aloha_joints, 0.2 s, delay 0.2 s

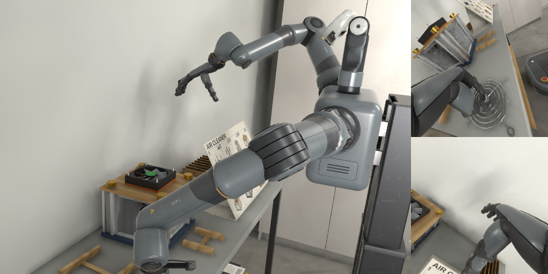R joints 142 72 -122 124 90 -58 79, 559 -121 422, 0 0 -100, 100 -6 0, 96, tips 17 -27 115, 31 121 114, 6 122 115, -20 122 112. L joints 49 95 -87 95 149 -40 -96, 423 429 26, 0 -1 -100, -41 91 -1, 6, tips 15 -30 123, 25 -60 125, 6 -44 68, -13 -41 60. Torso joints 748. Base. Camera 61 1182 697, 32 -90 -29, -94 -35 6
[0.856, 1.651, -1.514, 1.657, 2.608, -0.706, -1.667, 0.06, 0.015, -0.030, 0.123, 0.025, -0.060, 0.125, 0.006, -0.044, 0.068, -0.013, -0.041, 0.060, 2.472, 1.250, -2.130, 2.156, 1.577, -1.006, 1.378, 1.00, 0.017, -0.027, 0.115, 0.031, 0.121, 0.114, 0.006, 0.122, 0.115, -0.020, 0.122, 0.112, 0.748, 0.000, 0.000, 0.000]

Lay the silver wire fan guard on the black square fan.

[0.894, 1.716, -1.501, 1.736, 2.565, -0.718, -1.592, 0.00, 0.019, -0.050, 0.117, 0.023, -0.040, 0.117, 0.006, -0.044, 0.064, -0.013, -0.042, 0.057, 2.473, 1.255, -2.131, 2.160, 1.576, -1.007, 1.377, 1.00, 0.017, -0.030, 0.114, 0.030, 0.121, 0.114, 0.006, 0.122, 0.115, -0.020, 0.122, 0.112, 0.748, 0.000, 0.000, 0.000]
